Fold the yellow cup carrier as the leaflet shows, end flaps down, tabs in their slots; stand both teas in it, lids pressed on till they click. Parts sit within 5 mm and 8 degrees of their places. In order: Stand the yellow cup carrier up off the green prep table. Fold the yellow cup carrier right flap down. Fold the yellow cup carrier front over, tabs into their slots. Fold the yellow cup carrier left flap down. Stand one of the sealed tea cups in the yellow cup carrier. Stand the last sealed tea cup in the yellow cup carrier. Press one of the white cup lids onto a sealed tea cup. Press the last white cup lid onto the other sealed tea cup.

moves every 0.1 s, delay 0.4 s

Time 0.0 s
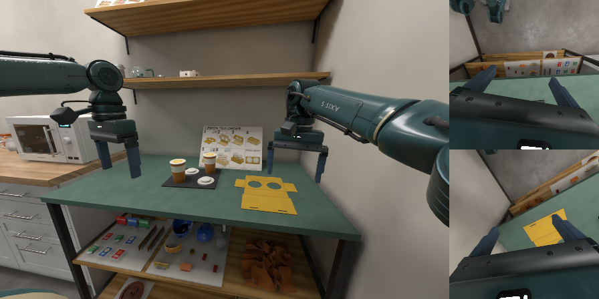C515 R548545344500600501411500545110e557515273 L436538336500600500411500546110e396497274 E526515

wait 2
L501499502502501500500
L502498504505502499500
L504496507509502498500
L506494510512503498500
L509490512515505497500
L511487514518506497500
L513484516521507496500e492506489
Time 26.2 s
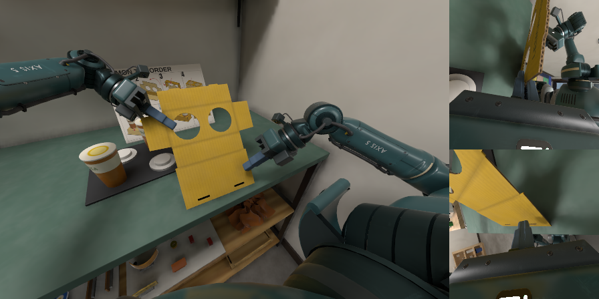C535 R515572328432573507569560541000e615559291 L468544337581558489533440427003e418515268 E468536

R495509511e500488506 L499502502502500501500
R496509510e499488506 L498505504504500502500
R497508508e500490504 L497507505506500503500
R497509508e500490504 L498508505506501503500
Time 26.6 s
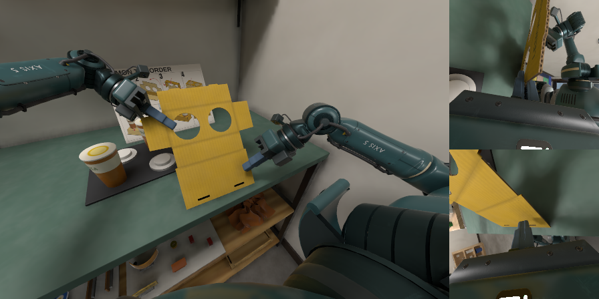C535 R514573329432573507569560540000e615558292 L468544337581558489533440427003e418515268 E468536

R497512508 L498512505505501502500
R497514508 L498515506505501502500
R498516507500500499500 L499518505505501502500
R499516506 L500519504505502502500
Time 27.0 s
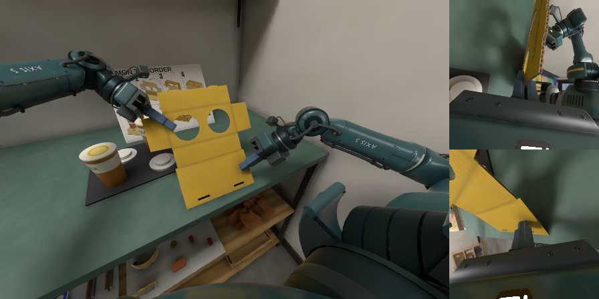C535 R513576333432573507568561541000e615554294 L467546339579561494535447423003e418515268 E468536

R500515503e499491503 L501519500506502501500
R500514502 L503518497507502502500e490496493
R501513500 L505513493510502504500e488487488
R502511499 L507508489512502505500
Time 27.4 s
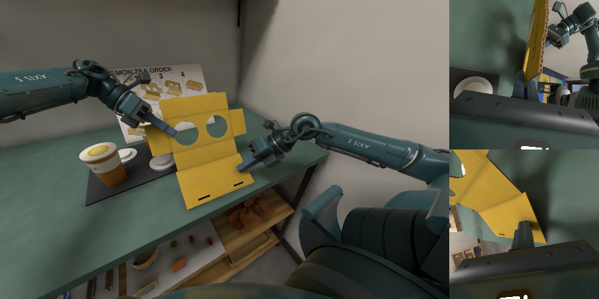C535 R511580335431572507568561541000e614551296 L466552341577564499538453420003e416516267 E468536

R502509499 L508503484516502507500
R501507499 L509499482519502508500
R501506499 L510496480520502509500
R501506499 L510497480520502508500
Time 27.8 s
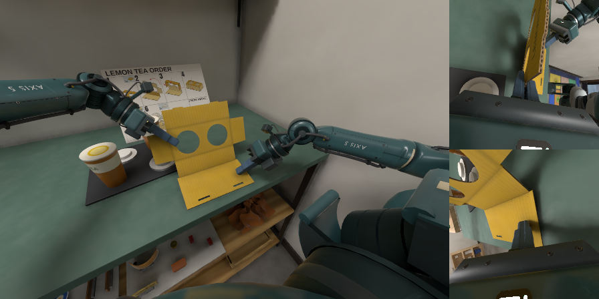C535 R511584336431572507568561541000e615549296 L466560340572568508540468414003e412513264 E468536

L510498480519503508500
R501507499 L509500482517503507500
L507501485513503505500
R502506500 L505500489509502503500
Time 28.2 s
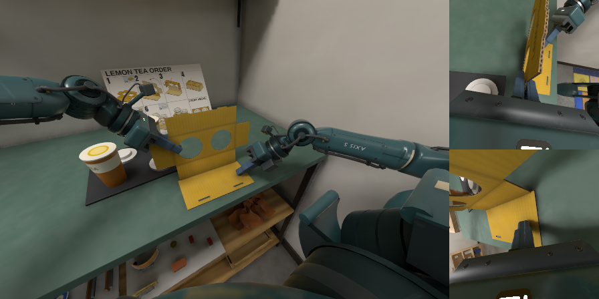C535 R511585336431572507568561541000e615549296 L469560334564572526543494410003e405502253 E468536

R503499500 L501499497501502499500
R506491502498501499540 L497498505493502496500
R511481507495502501540 L494499511488502494500
R516472510490504503540 L493499513487501493500e497519516
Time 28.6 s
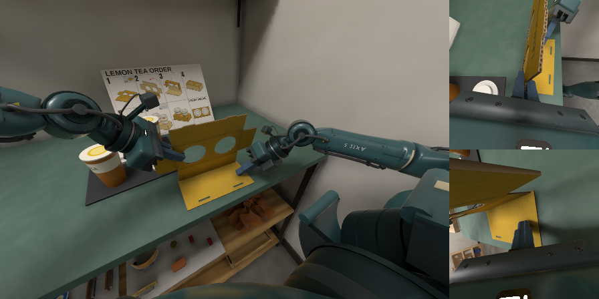C535 R511585336431572507568561541000e615549296 L473561326555570545541524412003e405492244 E468536

R523469513482506507540 L495499512488500494500e501514514
R528470515476508510540 L496500509491499496500
R528471518473509511540 L498501505495500498500
R524472519473509511538
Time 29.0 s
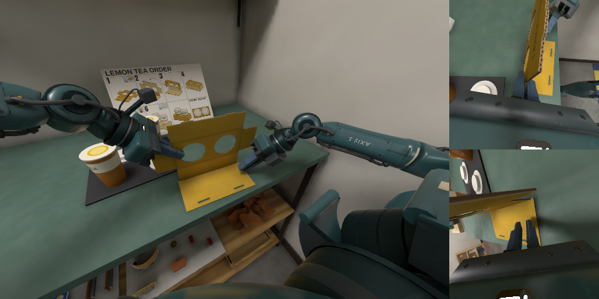C535 R514580337431572504568564536015e615550295 L472560328560571537541513410003e403496246 E468536

R517471522472509511500 L500500501
R509471525473509511500
R499472528473509510500
R490473530473509510500
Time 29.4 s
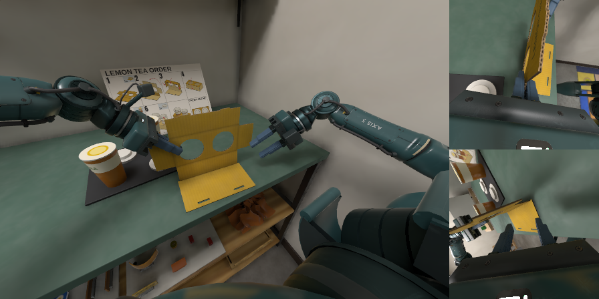C535 R526566344420560490560580503051e616551293 L471559331564572528541500409003e404500250 E468536

R482477534476508510500
R478483535479507509500
R481490528485505506500
R487495517491504504500
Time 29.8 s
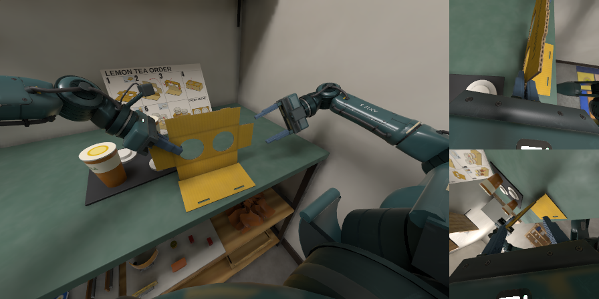C535 R528554355410539480544581462075e613546299 L471559331564572528541500409003e404501251 E468536

R493498509
R497500503
R499500501500500500500
hold
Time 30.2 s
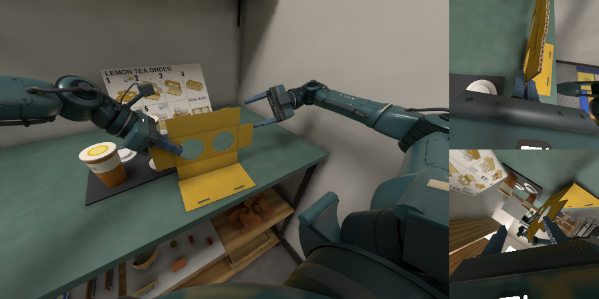C535 R521547368405523480531572438075e606538311 L471559331564572528541500409003e404501251 E468536

hold
hold
R493498493500499501500
R488495485499498502500
R489496482499497504500
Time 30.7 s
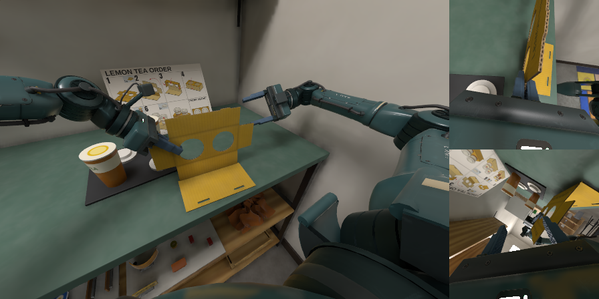C535 R519547370404522480529571436075e604537313 L471559331564572528541500409003e404501251 E468536

R495499481498495505500
R503501477497493506500
R507500472497492507500
R501500472497491508500
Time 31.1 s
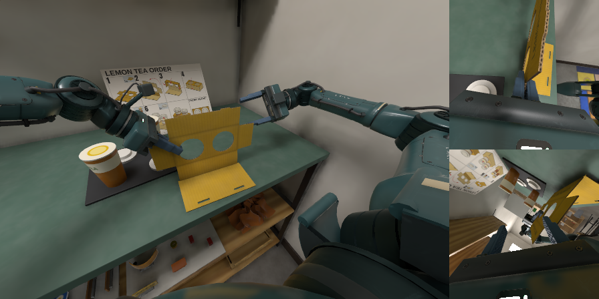C535 R517546367404520479529571436075e604537312 L471559331564572528541500409003e404501251 E468536

R492500475496491508503
R481500481496490508500 L499501502500497500500
R474499486496490508500
R472499491497492507500e480489521
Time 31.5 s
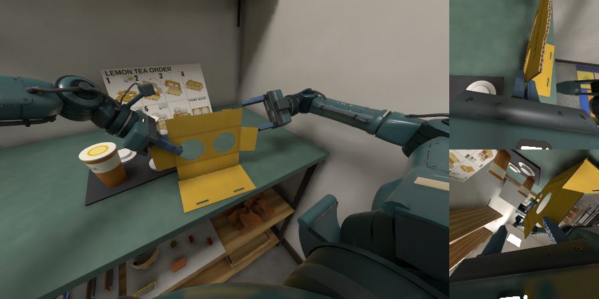C535 R517546356406509469528572436075e607540309 L471559331564572527539500408003e404501251 E468536

R475499494498493507500e480489520 L501500501
R484499497502494507500
R493500498506495508494
R499499496512497509500
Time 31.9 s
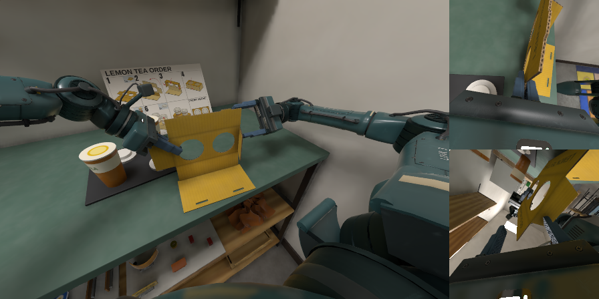C535 R509546348411496455529571436078e604539313 L470559331564572528540500408003e404501251 E468536

R502499494517497511488
R503499493520497512500
R503500493521497512490
R503501492521496511500
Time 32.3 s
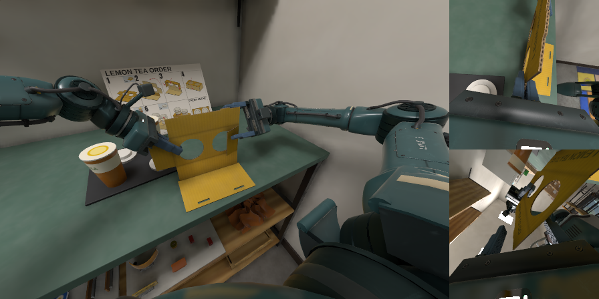C535 R503545347416489447526578443074e597536319 L470559331563572529541500409003e404500250 E468536

R503502492520496510482
R503503493519496509500
R503505494517497508467
R502506495512498506500
